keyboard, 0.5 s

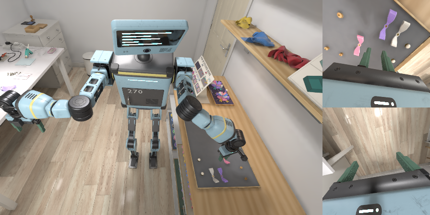R -642 742 548, 0 100 0, 100 0 1, 110. L 444 866 495, 0 100 1, -94 0 -35, 30. Base. Camera 969, 6 69 72, 100 -8 0

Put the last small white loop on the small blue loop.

L> a43 f35 s65 e7
